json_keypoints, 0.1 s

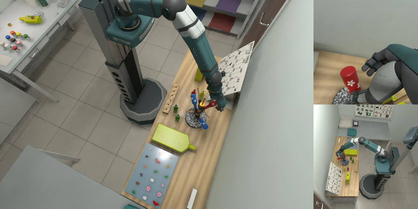R 677 -163 247, -16 22 -96, 84 -48 -25, 49, tips 16 14 125, 21 79 126, 4 78 125. Base. Camera 578 -658 1163, -21 34 -91, 91 42 -6
{"arm": {"points": [695.9, -189.5, 362.4, 647.8, -146.3, 255.7, 705.6, -179.7, 238.4], "thumb": [15.6, 14.2, 124.8], "index": [20.9, 78.6, 125.8], "middle": [3.7, 77.6, 125.3]}, "base": [0.0, 0.0, 0.000]}

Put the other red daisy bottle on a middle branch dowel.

{"arm": {"points": [671.7, -189.2, 406.4, 627.1, -144.0, 298.6, 685.9, -180.2, 282.4], "thumb": [15.6, 13.8, 124.8], "index": [20.8, 79.6, 125.7], "middle": [3.7, 79.7, 125.1]}}
